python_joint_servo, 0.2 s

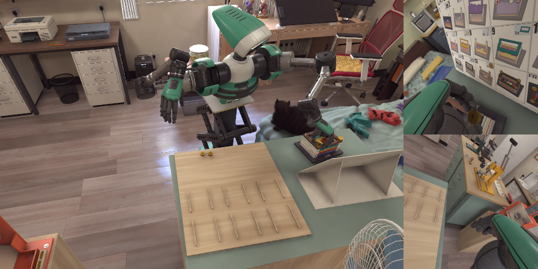R joints 129 102 -68 128 -100 115 -126, 327 -449 309, 0 0 -100, 76 -65 0, 96, tips 15 -12 123, 21 106 124, 4 106 125, -13 107 122, -28 104 102. L joints 120 34 -111 98 69 -91 112, 581 160 103, 1 -1 -100, -67 -75 0, 29, tips 15 -25 125, 23 -69 126, 7 -69 126, -10 -40 66, -22 -39 59. Torso joints 191. Base. Camera 1133 -711 925, -68 32 -66, 42 91 0
right.servo_j([2.254, 1.777, -1.194, 2.226, -1.739, 2.004, -2.197])
right.gripper.move(0.096)
right.move_thumb(0.015, -0.012, 0.123)
right.move_index(0.021, 0.106, 0.124)
right.move_middle(0.004, 0.106, 0.125)
right.move_ring(-0.013, 0.107, 0.122)
right.move_little(-0.028, 0.104, 0.102)
left.servo_j([2.092, 0.588, -1.932, 1.715, 1.207, -1.585, 1.959])
left.gripper.move(0.029)
left.move_thumb(0.015, -0.025, 0.125)
left.move_index(0.023, -0.069, 0.126)
left.move_middle(0.007, -0.069, 0.126)
left.move_ring(-0.010, -0.040, 0.066)
left.move_little(-0.022, -0.039, 0.059)
torso.move(0.191)
base.move(0.000, 0.000, 0.000)

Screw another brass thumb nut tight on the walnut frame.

right.servo_j([2.252, 1.778, -1.197, 2.227, -1.740, 2.001, -2.196])
left.servo_j([2.056, 0.396, -1.939, 1.443, 1.401, -1.819, 2.322])
left.gripper.move(0.030)
left.move_index(0.024, -0.069, 0.126)
left.move_ring(-0.010, -0.039, 0.066)
